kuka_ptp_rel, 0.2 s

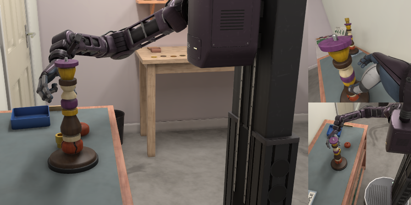R joints 52 39 -55 100 -93 52 -150, 490 -1 1063, -34 62 -70, 88 48 0, 59, tips 13 4 104, 20 76 105, 5 75 105, -8 33 55, -18 32 50. Torso joints 770. Base. Camera 477 1033 1359, -22 -93 -30, -97 23 0

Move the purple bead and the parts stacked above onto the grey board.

PTP_REL {A1 -0.75, A2 -1.21, A3 -1.31, A4 1.80, A5 -3.61, A6 -1.27, A7 3.35}
GRIP(47.8)
SET_thumb({thumb_x 0.0, thumb_y 3.1, thumb_z 0.0})
SET_index({index_x 0.0, index_y -3.1, index_z 0.0})
SET_middle({middle_x 0.0, middle_y -2.6, middle_z 0.0})
